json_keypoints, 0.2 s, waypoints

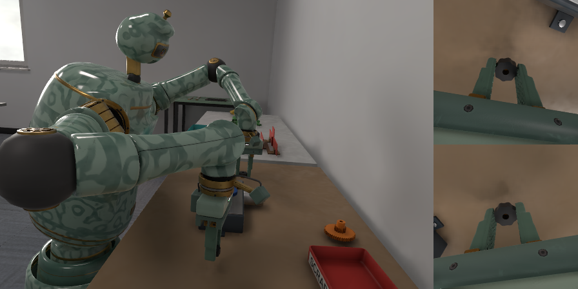R 409 -353 45, -1 0 -100, -23 -97 0, 28. L 513 121 44, -1 0 -100, -100 -2 1, 28. Base. Camera 392 -892 383, 2 97 -23, 100 -1 5
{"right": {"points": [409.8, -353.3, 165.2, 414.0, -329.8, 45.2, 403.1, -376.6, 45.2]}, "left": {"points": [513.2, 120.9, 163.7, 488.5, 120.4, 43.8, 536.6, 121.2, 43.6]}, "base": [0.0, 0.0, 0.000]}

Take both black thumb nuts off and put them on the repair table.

{"right": {"points": [410.5, -352.5, 147.6, 411.6, -342.3, 27.6, 406.9, -362.3, 27.6]}, "left": {"points": [512.7, 121.0, 147.1, 502.0, 120.7, 27.2, 522.1, 121.0, 27.1]}}
